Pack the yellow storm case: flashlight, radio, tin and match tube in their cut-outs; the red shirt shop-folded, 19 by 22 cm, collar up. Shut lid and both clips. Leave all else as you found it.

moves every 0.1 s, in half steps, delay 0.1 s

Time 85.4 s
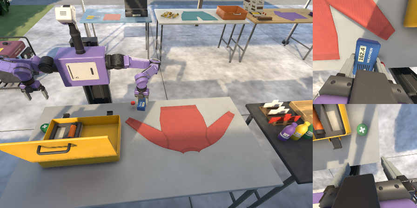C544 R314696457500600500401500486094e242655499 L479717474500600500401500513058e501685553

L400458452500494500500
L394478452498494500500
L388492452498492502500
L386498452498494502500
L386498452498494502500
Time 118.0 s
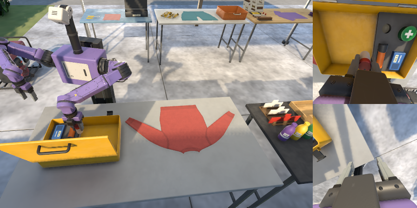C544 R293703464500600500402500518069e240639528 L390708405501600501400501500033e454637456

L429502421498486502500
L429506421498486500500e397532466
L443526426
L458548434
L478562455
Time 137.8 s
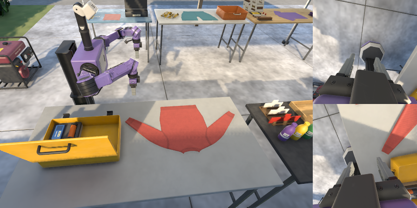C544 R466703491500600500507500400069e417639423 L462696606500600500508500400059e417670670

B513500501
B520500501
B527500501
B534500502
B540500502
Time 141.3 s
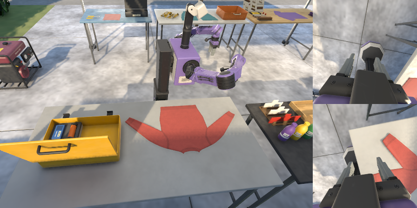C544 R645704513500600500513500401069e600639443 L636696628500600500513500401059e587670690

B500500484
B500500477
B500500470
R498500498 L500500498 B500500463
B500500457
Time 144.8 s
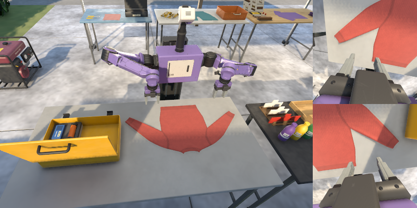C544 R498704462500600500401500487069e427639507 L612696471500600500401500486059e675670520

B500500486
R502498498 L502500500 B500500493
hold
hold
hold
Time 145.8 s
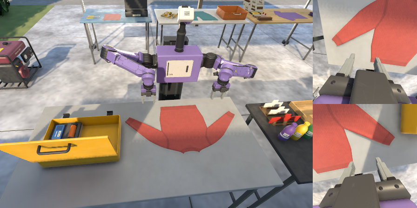C544 R492705464500600500400500495064e424640513 L610696469500600500400500492056e674670516

R432544486500540500494e465572527 L563504528500512500500
R431548484500542500500e465584527 L567504528500512498497
R429548483500544502494e471584527 L567504528500512498500
R429548483500544502500e477576529 L567504528500512498497
R429546483500544502494 L569504528502512500500
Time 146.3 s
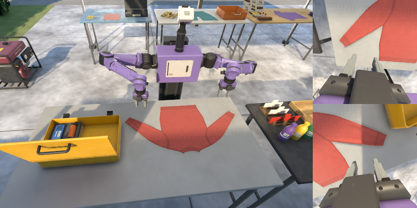C544 R479713460501600500403501523048e418655518 L623697475500600499400500500050e679670531

R431548484500542502500 L569504528502512500500
R439556484500536502500 L569504528502510500500
R446570486500528502500 L567504526500510498495
R460586489 L567504526500512498500
R470596491 L565504526500512500500
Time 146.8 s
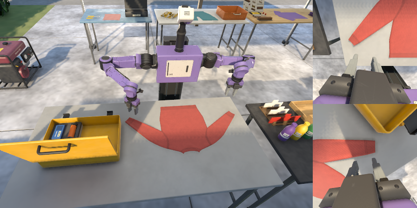C544 R465725457500600500413500550042e415667524 L637698480500600500400500508042e681667548

R478592491498502500497 L557504524500510500500
R486574494498500500500 L547502520500508500500
R492546496 L530502513
R496522498 L514502506500502500497
L504500500500500500497
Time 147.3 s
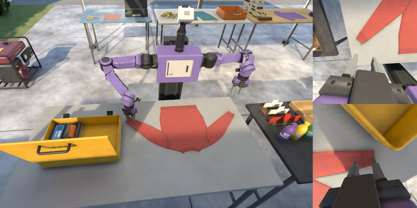C544 R460742455500600500415500552039e415668523 L649698485500600500401500515042e680664560

L500500500
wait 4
R500502500
R500506500
R500512500
R500514500
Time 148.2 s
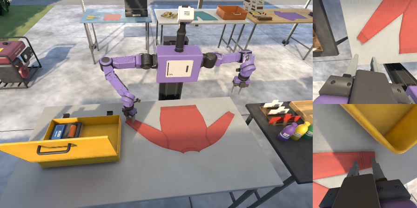C544 R460743455500600500415500552039e415668523 L649698485500600500401500515039e680664561

R500514500
R500514500
R500514500
R500514500
R500514500
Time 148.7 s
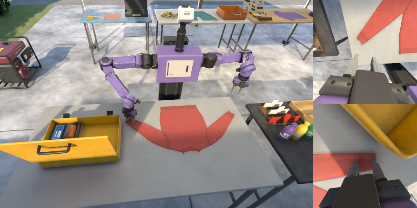C544 R460746455500600500415500552039e415667522 L649698485500600500401500515039e680664561

R500514500
R500514500
R500500500
hold
hold
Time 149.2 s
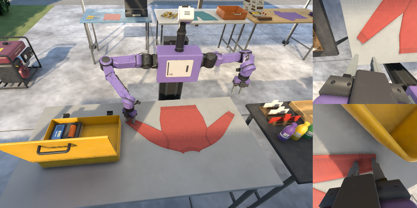C544 R460748455499600500415500552039e415666521 L649698486500600500401500515039e680664561

hold
hold
hold
hold
R500502502
R500504502
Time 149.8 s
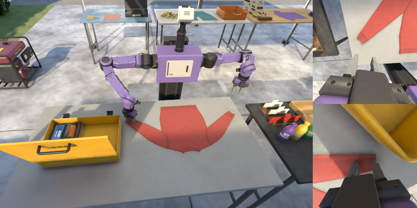C544 R460748455500600500415500552039e415666521 L649698485500600500401500515039e680664561

hold
R500504500500500500494
hold
R502504498500500500495
R504506498
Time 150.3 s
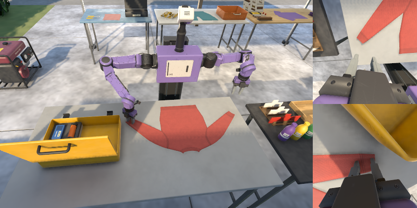C544 R460748455500600500415500552034e415666521 L649698485500600500401500515039e680664561

R506506496500500500495
R506504496
R504504496500500498495
R504506496
R504506496500500498495
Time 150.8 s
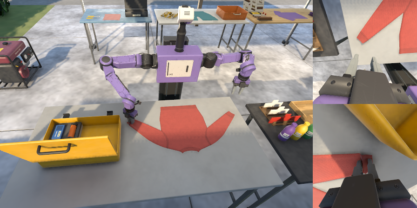C544 R461748455500600500415500552019e416664519 L649698485500600500401500515039e680664561

R506504498
R506506498500500500495
R506506496
R504506496502500500497
R504506496
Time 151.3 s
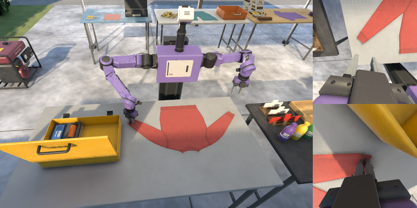C544 R462748454500600500415500552009e416663518 L649698485500600500401500515039e680664561

R504504496
R504506496
R504506496
R504506498
hold
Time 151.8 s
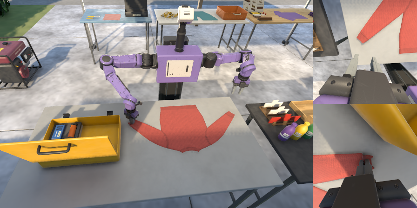C544 R463748453500600500415500552005e417661515 L649698485500600500401500515039e680664561

hold
hold
hold
R502486502500498498500
R504466502498494498500
R508448500498490498500
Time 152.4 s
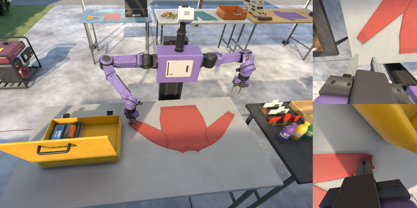C544 R464747453500600500414500552005e417660515 L649698485500600500401500515039e680664561

R512440502500488500500
R518440503500488500500
R522442503500486500500
R526444503500486500500
R530444505500484500500
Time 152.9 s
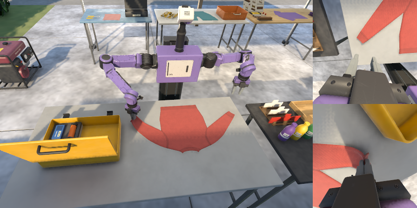C544 R466736454501600499411501545005e416661518 L649698485500600500401500515039e680664561

R534446505502484500500
R540446505502482500500
R544450506502480500500
R548452506500480500500e515464481
R552456508500480500500
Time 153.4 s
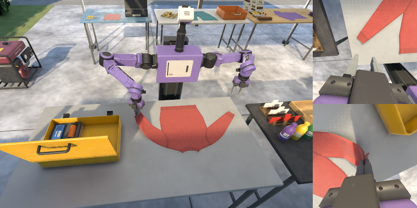C544 R475723455500600500405500532005e418654516 L649698485500600500401500515039e680664561

R556458508500480500500
R558458508498478502500
R562462508494478506500
R564466508492478508500
R568468510490478510500
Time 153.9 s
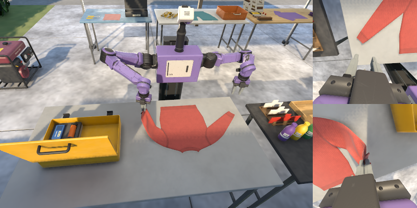C544 R485715456499600499402499519005e424644511 L649698485500600500401500515039e680664561

R570472510490476510500e547450464
R570476510490476512500e551450462
R572480511492476512500e557452460
R570484508492476512500e561452462
R550490506
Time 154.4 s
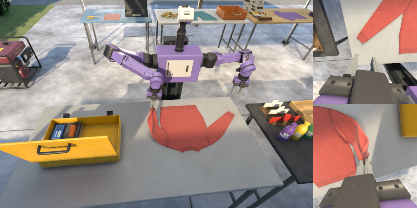C544 R501709458491599490400491500005e434632503 L649698485500600500401500515039e680664561

R528494503496490504500
hold
hold
hold
hold
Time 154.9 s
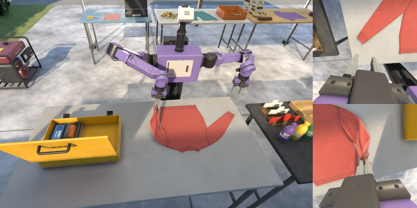C544 R506708459489598487401488495005e440628499 L649698485500600500401500515039e680664561

R500500500
hold
hold
hold
hold
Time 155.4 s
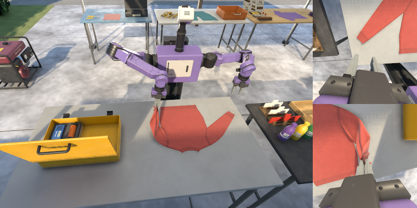C544 R506708459489598487401488495005e440628500 L649698485500600500401500515039e680664561

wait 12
Re496508498
Re484530489
Re475554479
Re471568475
Re473572475
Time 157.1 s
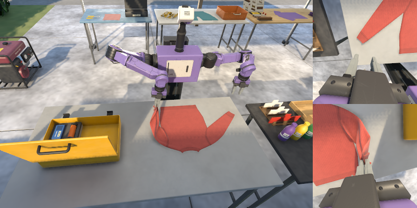C544 R506708459489598487401488494005e438632498 L649698485500600500401500515039e680664561

Re479572477
Re483570479
Re487570480
Re489566482
R504500500e497560480
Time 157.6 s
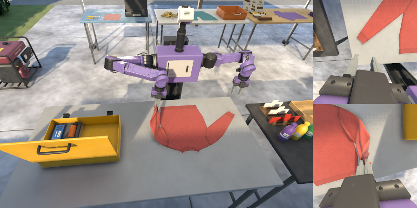C544 R506708459489598487401488495005e433647493 L649698485500600500401500515039e680664561

R524498503498492504500e515532471
R548496508496484510500e542502455
R568496510494478514500e566478444
R576498511491476516500e578472443
R578502511491476516500e584472445
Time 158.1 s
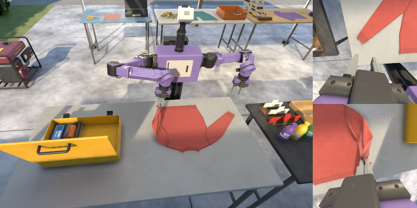C544 R514707460485597483403482486005e438653486 L649698485500600500401500515039e680664561

R576506511491476516500e588476449
R574510511493476516500
R572514511493476516500
R570518510493478516500
R568522510493478516500e593496469
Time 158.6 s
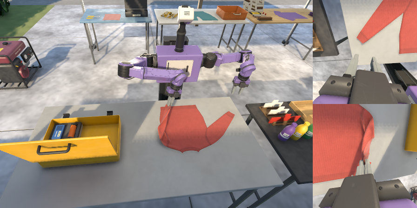C544 R530709462477594475409470471005e458647475 L649698485500600500401500515039e680664561

R566524508495478516500e593502473
R564528508495478516500e593510477
R562532508495480516500
R560536510495480516500
R556538510493482518500
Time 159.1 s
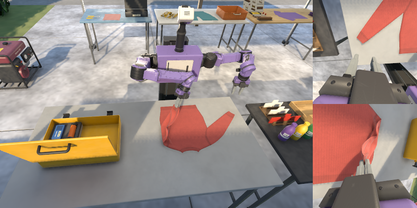C544 R542714464470590468418459460005e478647470 L649698485500600500401500515039e680664561

R552538508493482518500e584520495
R548542506493484518500
R544546506495484516500
R540548505495484516500
R536550507495484516500
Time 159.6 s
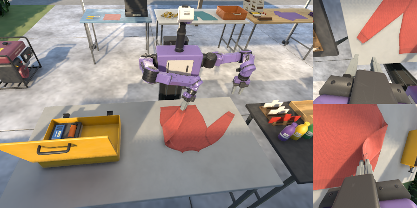C544 R553723465463584460430447453004e496650469 L649698485500600500401500515039e680664561

R530552505495486518500e564534508
R526554505495488518500e558542508
R522556503493488516500e552552508
R518556503493490516500e548550510
R512558502493490516500e544546512
